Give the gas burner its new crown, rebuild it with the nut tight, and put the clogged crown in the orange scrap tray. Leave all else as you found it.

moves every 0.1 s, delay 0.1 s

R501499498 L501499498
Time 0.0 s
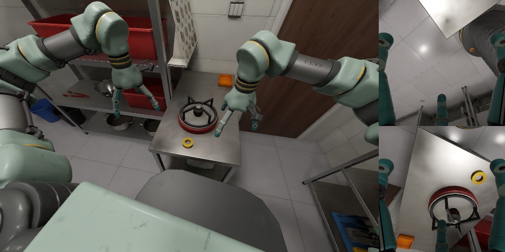C551 R538590329500600500405500531142t500418647i571541647m429541647e599539294 L448580345500600500595500469142t500582647i571459647m429459647e386539317 E518550

E491499
E469497
L501498499 E438495
E405492
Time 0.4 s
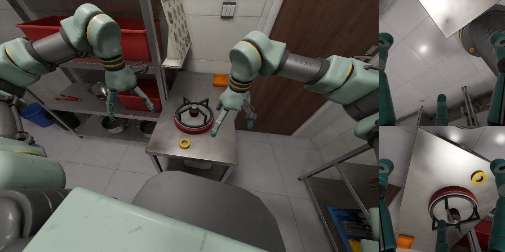C550 R527590332500600499402500521142t500418647i571541647m429541647e591539304 L436581339500600500598500480142t500582647i571459647m429459647e378539304 E511549

E378490
E360489
E356489
E364489
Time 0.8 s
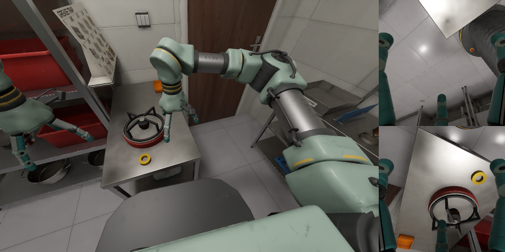C548 R477591334500600500404500473142t500418647i571541647m429541647e546540338 L393581298500600500596500527142t500582647i571459647m429459647e357540240 E484547

E384490
E414493
E450496
hold
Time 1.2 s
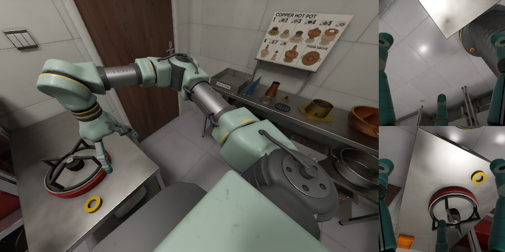C545 R430592312500600500427500431142t500418647i571541647m429541647e490541348 L373582241500600500573500569142t500582647i571459647m429459647e368541173 E456545

hold
hold
hold
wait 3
B500497503
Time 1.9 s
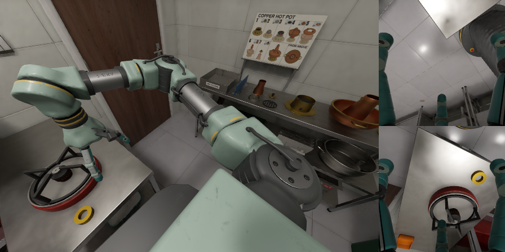C545 R427592308500600500431500428142t500418647i571541647m429541647e484541348 L372582235500600500569500572142t500582647i571459647m429459647e371541167 E453545

B500493509
B499489515
L503498501 B499484521
B499479527
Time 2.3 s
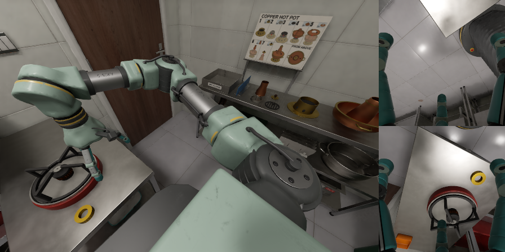C545 R427592309501600500431500428142t500418647i571541647m429541647e485541348 L373582235501600500569500572142t500582647i571459647m429459647e372541167 E453545

B499474533
B498470538
R501499500 B498467543
B499463548
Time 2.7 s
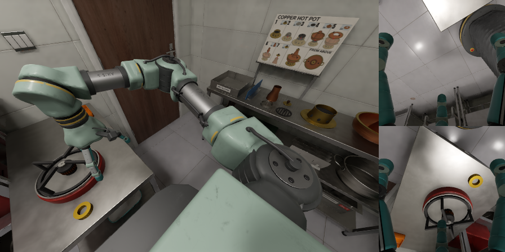C545 R427592309500600500431500428142t500418647i571541647m429541647e485541348 L373582235500600500569500572142t500582647i571459647m429459647e371541167 E453545

B499459553
B499455558
B499452562
B499448566
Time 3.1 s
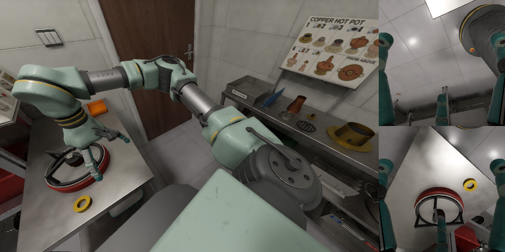C545 R427592309501600500431500428142t500418647i571541647m429541647e485541348 L373582235500600500569499572142t500582647i571459647m429459647e371541167 E453545

B499446570
B499443574
B500441576
B500439579
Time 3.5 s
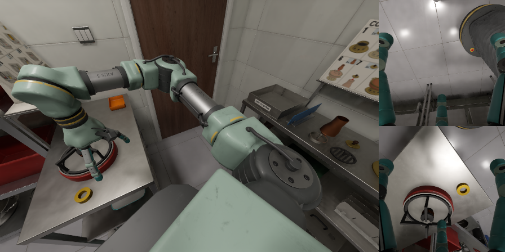C545 R426592309500600500431500428142t500418647i571541647m429541647e484541348 L372582235500600500569500572142t500582647i571459647m429459647e371541167 E453545

B500437581
B500436583
B500435584
B500434585
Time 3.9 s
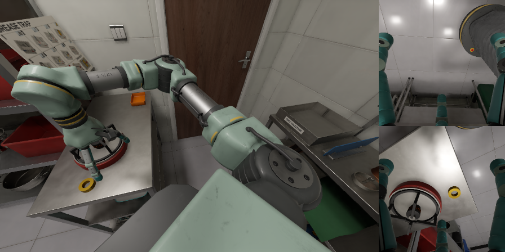C545 R426592309500600500431500428142t500418647i571541647m429541647e484541348 L372582235500600500569500572142t500582647i571459647m429459647e371541167 E453545

B500433586
B500434586
B500434586
B500434585
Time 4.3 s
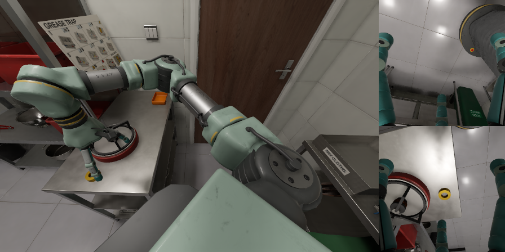C545 R426592309500600500431500428142t500418647i571541647m429541647e484541348 L372582235500600500569500572142t500582647i571459647m429459647e371541167 E453545

B500435583
B500437582
B500438580
B499440578
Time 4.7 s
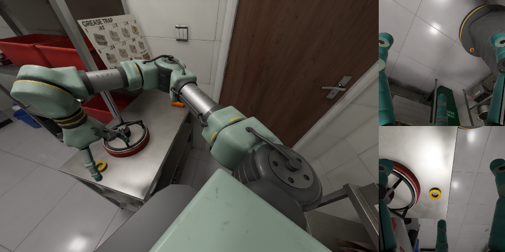C545 R426592308500600500431500428142t500418647i571541647m429541647e483541348 L372582235500600500569500572142t500582647i571459647m429459647e370541167 E453545

B499442575
B499445572
B500447568
B499450564
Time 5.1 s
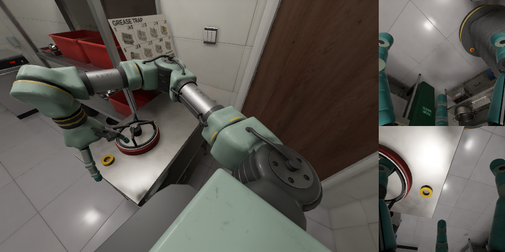C545 R426592308500600500431500428142t500418647i571541647m429541647e483541348 L372582235500600500569500572142t500582647i571459647m429459647e370541167 E453545

B499453560
B499457556
B499461551
B499465546
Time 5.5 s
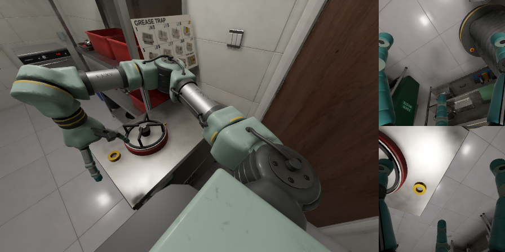C545 R426592308500600500431500428142t500418647i571541647m429541647e483541347 L372582235500600500569500572142t500582647i571459647m429459647e370541166 E453545

B499468540
B499472535
B499477530
B499482524
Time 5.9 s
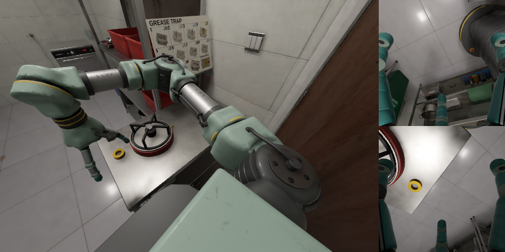C545 R426592308500600500431500428142t500418647i571541647m429541647e484541347 L372582235500600500569500572142t500582647i571459647m429459647e371541166 E453545

B499486518
B499491512
B499496506
hold
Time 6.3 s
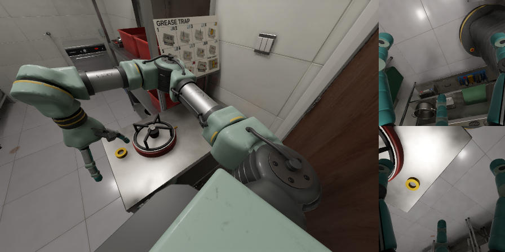C545 R426592308500600500431500428142t500418647i571541647m429541647e484541347 L372582234500600500569500572142t500582647i571459647m429459647e371541166 E453545

hold
hold
hold
hold
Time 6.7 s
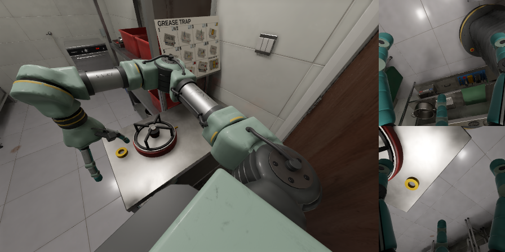C545 R426592308500600500431500428142t500418647i571541647m429541647e484541348 L372582235500600500569500572142t500582647i571459647m429459647e371541167 E453545

R506501512500504501500t500505500i496498500m504498500
R510504524500509501500t500512500i490494500m510494500
R515507541500515501500t500511500i490494500m510494500
R519509553500520500500t500509499i491495499m509495499
